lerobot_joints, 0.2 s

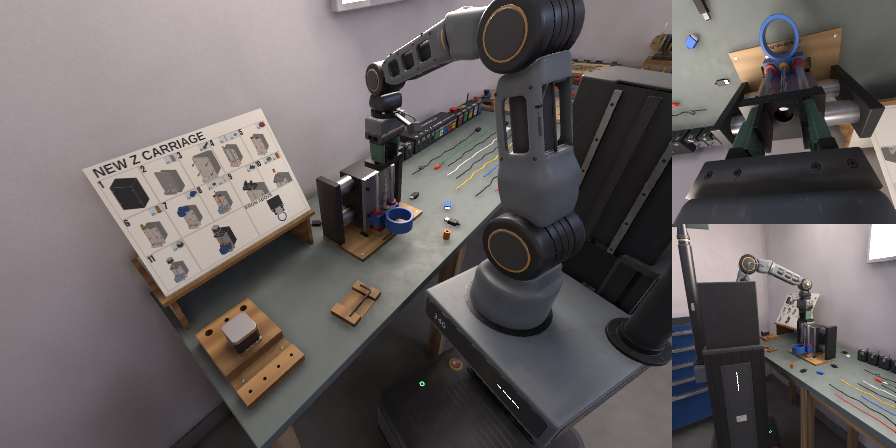R joints 87 12 103 -1 65 -16, 80 -420 265, -1 -1 -100, 95 32 -1, 47. Torso joints 479. Base. Camera 509 241 637, -30 -74 -61, -90 43 -8
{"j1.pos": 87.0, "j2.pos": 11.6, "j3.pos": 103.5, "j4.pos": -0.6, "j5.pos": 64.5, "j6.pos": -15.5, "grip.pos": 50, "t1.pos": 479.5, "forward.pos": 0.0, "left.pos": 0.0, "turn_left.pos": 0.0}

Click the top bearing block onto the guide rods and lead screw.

{"j1.pos": 87.0, "j2.pos": 12.3, "j3.pos": 104.6, "j4.pos": -0.6, "j5.pos": 62.7, "j6.pos": -15.6, "grip.pos": 39, "t1.pos": 479.6, "forward.pos": 0.0, "left.pos": 0.0, "turn_left.pos": 0.0}
